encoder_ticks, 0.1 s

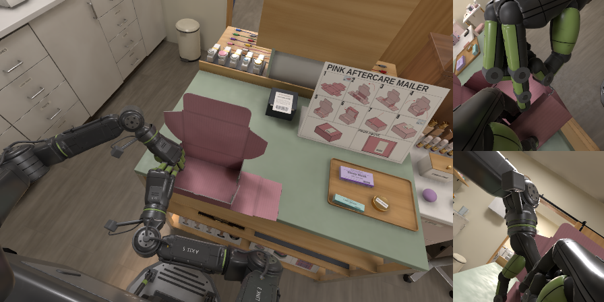R joints 36 13 -91 115 -51 -83 80, 405 94 958, 76 21 -61, 59 16 79, 0, tips 21 44 80, 17 48 124, 6 44 74, -10 40 66, -22 39 60. L joints 51 37 -57 94 89 -75 -53, 445 97 895, 0 -1 -100, 12 99 0, 3, tips 15 -41 122, 19 -60 124, 4 -58 124, -12 -56 121, -27 -58 109. Torso joints 456. Base. Camera 146 -167 1580, 54 13 -83, 32 -95 5
2462,2190,1017,3359,1464,1103,2956,0,21,44,80,17,48,124,6,44,74,-10,40,66,-22,39,60,2632,2465,1404,3114,3062,1195,1446,3,15,-41,122,19,-60,124,4,-58,124,-12,-56,121,-27,-58,109,456,0,0,2048

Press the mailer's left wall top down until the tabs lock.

2461,2201,1018,3362,1463,1109,2962,0,21,45,80,17,47,125,6,43,75,-10,40,66,-22,39,59,2629,2464,1402,3113,3059,1198,1444,0,16,-54,117,21,-49,120,5,-52,122,-11,-52,120,-27,-58,109,456,0,0,2048
